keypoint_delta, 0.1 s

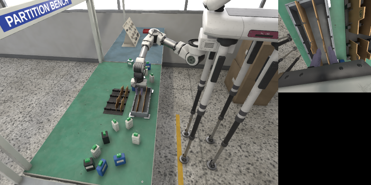R -18 754 886, -1 100 0, -99 -1 15, 24. Base. Camera 852, -2 64 76, 100 2 0

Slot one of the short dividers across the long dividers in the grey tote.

R479464517501500500501500500 B500500500
